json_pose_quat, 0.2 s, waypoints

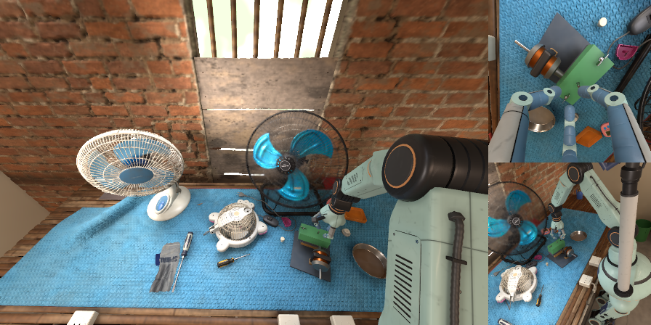R 453 -139 898, 0 1 -100, 98 -20 -1, 31, tips 0 -23 147, 20 12 146, -20 12 146. Base. Camera 57 211 1569, 80 1 -60, 1 -100 0
{"arm": {"position": [0.453, -0.139, 0.898], "rotation": [0.005, -0.773, -0.634, -0.001], "gripper": 0.031, "thumb": [0.000, -0.023, 0.147], "index": [0.020, 0.012, 0.146], "middle": [-0.020, 0.012, 0.146]}, "base": [0.000, 0.000, 0.000]}

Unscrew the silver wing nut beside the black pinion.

{"arm": {"position": [0.455, -0.169, 0.886], "rotation": [0.001, -0.821, -0.571, 0.001], "thumb": [0.000, -0.024, 0.147], "index": [0.021, 0.012, 0.147]}}
